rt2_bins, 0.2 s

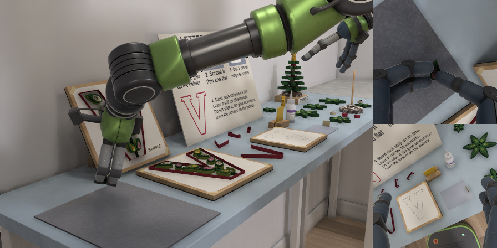R 445 -188 205, 63 5 -78, -22 -95 -24, 126, tips 0 -75 146, 12 74 147, -12 74 147. L 490 519 41, 26 14 -96, 82 -55 14, 3, tips 0 10 129, 12 -10 131, -12 -11 131. Base. Camera -153 919 330, 70 -67 -24, -69 -72 -1

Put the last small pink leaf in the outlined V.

0 128 128 128 128 128 128 0 128 128 128 128 128 128 128 128 128 123 116 136 150 111 115 255 128 128 128 128 128 128 128 128 128 128 128 128
